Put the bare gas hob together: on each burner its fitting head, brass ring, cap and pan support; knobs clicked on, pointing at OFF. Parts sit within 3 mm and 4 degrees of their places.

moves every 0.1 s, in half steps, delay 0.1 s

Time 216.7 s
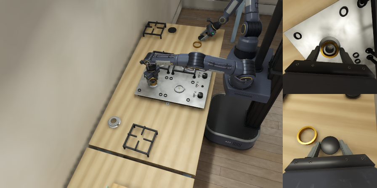C553 R592843642432573504506500600061e671734651 L487830517501600500575499567072e554749484

hold
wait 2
R498468494 L503468497
R491436488501498502500 L505436496500498500500
R481416471503496501500 L513412489501494502500e520460486
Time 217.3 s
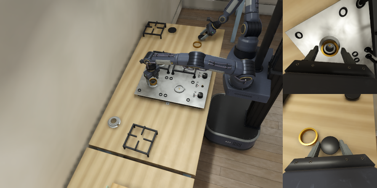C553 R591839642432573504506500600060e672732650 L487826517500600500575500567073e555748484

R467418457500496500500 L525410482500490500500
R453422441500496500500 L540410470500488500500
R445436431500494500500 L553420464500490500500
R446452433 L559442457500492500500
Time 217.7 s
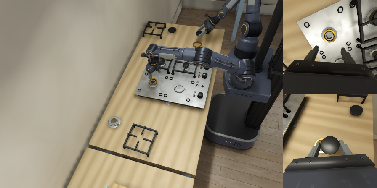C553 R583823632432573503503500600060e670717636 L493807513500600500569500572073e561736479

R448464438501496502500 L563460456499492498500
R451472441501496502500 L563474456499492498500
R451478441500496500500 L561484457500492500500
R450480439500496500500 L561492457500492500500
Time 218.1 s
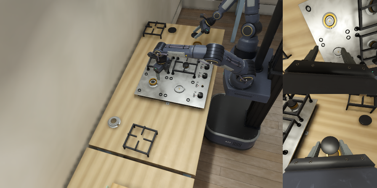C553 R572816619432573501501500600060e660710625 L506799503500600500565500576073e573724470

R449482436501494502500 L564496453500492500500
R444482429 L571496451500492500500
R437484421500496500500 L580496445499490498500
R433486416500494500500 L579498443499490498500
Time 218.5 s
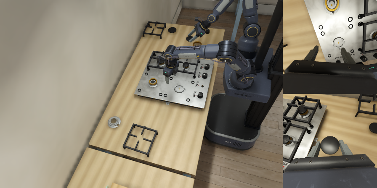C553 R560813605432573499498500600060e648707616 L521799493499600500560501580073e587715463

R430490413500494500500 L574500447502492499500
R430492413498494501500 L561498458500494500500
R429492411499494503500 L546498468499494498500
R430496413501494502500 L526498484
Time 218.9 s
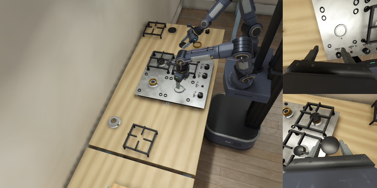C553 R544811586432573496494500600060e634707599 L535799483499600500555500583073e603709460

R430498413500494500500
R431498415 L503498501500500500500
R431498417500496500500
R431498415501494502500 L503498501
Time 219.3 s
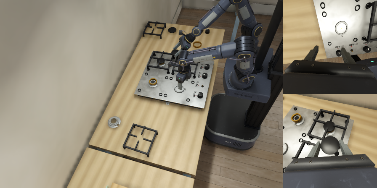C553 R528811567433574494491500600060e623710578 L537799481500600500554500584073e605708460

R432500418501494502500e468546401
R431502417
R431502417498496501500
R432504418498494501500
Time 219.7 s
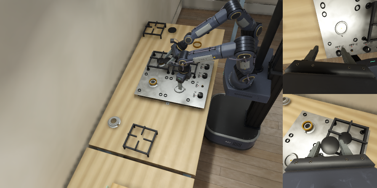C553 R512812549433574492487500599060e616721555 L537799481500600500554500584073e605708460

R428508420
R431510421501496502500
R433512422501494502500
R438518429
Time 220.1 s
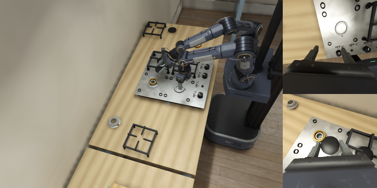C553 R498814532433574489484500599060e609737540 L537799481500600500554500584073e605708460

R445524437498496501500
R462530454
R476528475499498503500
R488518491
